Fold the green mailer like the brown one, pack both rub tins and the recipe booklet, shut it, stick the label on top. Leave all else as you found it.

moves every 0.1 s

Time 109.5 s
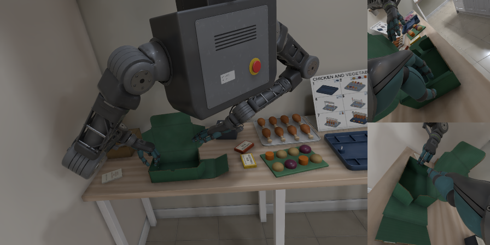C526 R512647471480598506408479532030t555604574i527644597m504654602r482644597e623578500 L435655474508600499401508509023t515472624i523434625m506434625r490460567e409590395

L508472501500493503500
L515483501500487503500
L520493501499483503500
L520497501499482502500
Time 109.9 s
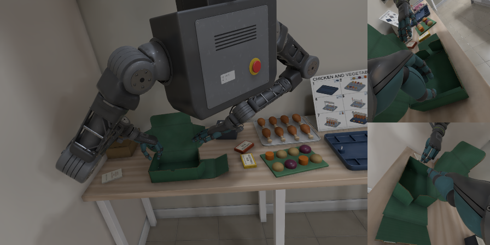C526 R512647471480598506408479532030t555604574i527644597m504654602r482644597e623578500 L440649475504600500401504490023t515472624i523434625m506434625r490460567e407589389

L520499502500482503500
L520500501500482503500
L519503501500482502500
L516508501500482501500
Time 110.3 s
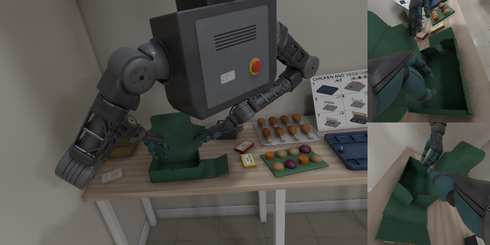C526 R512647471480598506408479532030t555604574i527644597m504654602r482644597e623578500 L448649475501600500406500465023t515472624i523434625m506434625r490460567e410590383

L512520500500482501500
L508532500500482501500
L505538500500483500500
L503538500501485500500
